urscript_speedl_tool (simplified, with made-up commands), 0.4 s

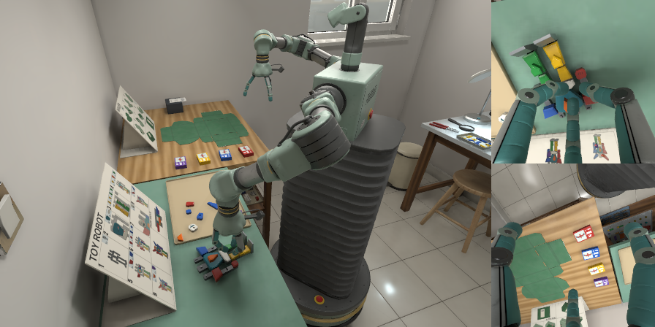R 74 438 1330, 0 100 0, -55 0 -83, 142, tips 0 -82 147, 71 41 147, -71 41 147. L -53 672 580, 1 100 -1, 65 -1 -76, 17, tips 0 18 146, 14 -7 146, -14 -8 146. Base. Camera 748, -1 54 84, 100 1 0

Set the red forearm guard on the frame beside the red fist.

right: speedl(in_tool([-0.001, 0.001, 0.000, 0.00, 0.00, 0.00]), a=5)
right: rq_move(0)
right: set_thumb([0.000, 0.000, 0.000])
right: set_index([0.000, 0.000, 0.000])
right: set_middle([0.000, 0.000, 0.000])
left: speedl(in_tool([0.002, -0.165, -0.012, -0.16, -0.07, 0.93]), a=5)
left: rq_move(198)
left: set_thumb([0.000, 0.000, 0.000])
left: set_index([-0.003, -0.001, 0.000])
left: set_middle([0.000, 0.000, 0.000])
set_base([0.000, 0.000, 0.000])
